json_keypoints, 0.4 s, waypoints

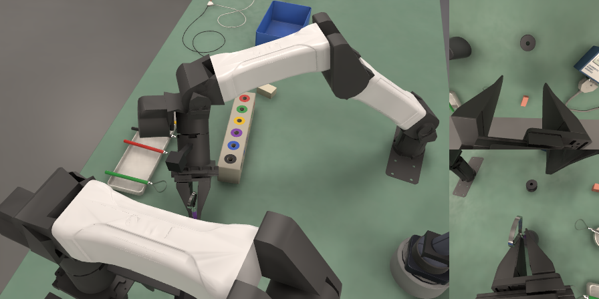R 386 125 109, -31 60 -73, 90 44 -2, 7. L 396 296 113, 1 0 -100, 3 100 0, 75. Camera 192 427 711, 27 -59 -76, -91 -41 0
{"right": {"points": [423.1, 52.1, 196.6, 373.6, 118.7, 108.8, 397.7, 130.7, 108.4]}, "left": {"points": [395.1, 296.8, 232.8, 397.1, 343.9, 112.6, 394.7, 248.9, 112.9]}}

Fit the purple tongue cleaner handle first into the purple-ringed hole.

{"right": {"points": [420.2, 25.5, 233.5, 377.0, 95.6, 145.6, 395.3, 103.6, 145.4]}}
